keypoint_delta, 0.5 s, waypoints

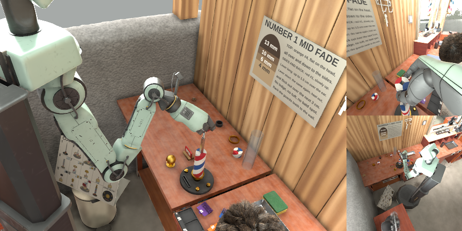R 158 719 819, 43 79 44, 71 0 -70, 25, tips 19 25 149, 20 85 150, 8 54 76, -13 52 67. Base. Camera 1836, 3 64 77, 100 -5 0

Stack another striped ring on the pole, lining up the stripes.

R500585500511501489489501511t501510499i501491498m500500500r500499501 B500500500
